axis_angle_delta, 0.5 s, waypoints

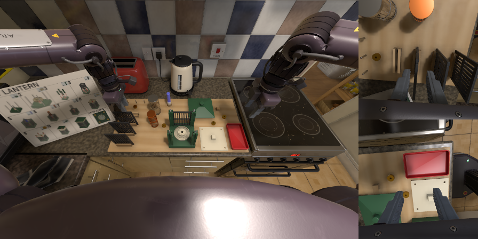R 433 -300 223, -1 0 -100, -100 -1 1, 48. L 480 259 186, 0 -1 -100, -100 0 0, 26. Base. Head 0 57. Camera 126 1 628, 54 0 -84, 0 -100 0

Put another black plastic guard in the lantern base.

right position: 0.0 0.0 0.0
left position: 0.3 3.3 -1.9; rotation: 0.89 -0.11 0.45 0.4
base: 0.0 0.0 0.0
head: 0.1 -0.1
